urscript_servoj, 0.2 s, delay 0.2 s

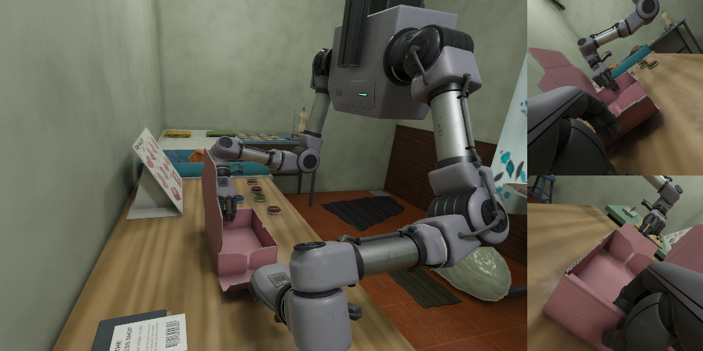R joints 7 -4 97 42 -102 -82, 410 -113 829, 0 13 -99, -5 99 13, 3, tips 15 37 123, 21 55 125, 5 55 125, -12 43 56, -28 41 51. L joints 4 34 84 96 -90 -90, 391 299 841, 2 -43 -90, -6 90 -43, 47, tips 15 -16 124, 23 -78 125, 5 -78 125, -11 -40 66, -27 -38 60. Torso joints 678. Base. Camera 564 726 1256, -29 -91 -31, -96 29 6
servoj([0.1246, -0.0742, 1.7002, 0.7254, -1.7856, -1.4337]) # right
rq_move(246) # right
set_thumb([0.015, 0.037, 0.123]) # right
set_index([0.021, 0.055, 0.125]) # right
set_middle([0.005, 0.055, 0.125]) # right
set_ring([-0.012, 0.043, 0.056]) # right
set_little([-0.028, 0.041, 0.051]) # right
servoj([0.0784, 0.5875, 1.4624, 1.6763, -1.5724, -1.5744]) # left
rq_move(131) # left
set_thumb([0.015, -0.016, 0.124]) # left
set_index([0.023, -0.078, 0.125]) # left
set_middle([0.005, -0.078, 0.125]) # left
set_ring([-0.011, -0.040, 0.066]) # left
set_little([-0.027, -0.038, 0.060]) # left
set_torso([0.678])
set_base([0.000, 0.000, 0.0000])

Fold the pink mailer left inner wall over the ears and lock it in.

servoj([0.1222, -0.0735, 1.6964, 0.7280, -1.7816, -1.4365]) # right
rq_move(255) # right
set_thumb([0.019, 0.067, 0.109]) # right
set_index([0.020, 0.037, 0.116]) # right
set_middle([0.005, 0.041, 0.117]) # right
set_ring([-0.012, 0.042, 0.056]) # right
set_little([-0.028, 0.040, 0.051]) # right
servoj([0.1697, 0.4645, 1.1733, 1.8077, -1.6525, -1.7706]) # left
set_thumb([0.015, -0.017, 0.124]) # left
set_index([0.023, -0.077, 0.125]) # left
set_middle([0.005, -0.077, 0.125]) # left
set_base([0.000, 0.000, -0.0001])
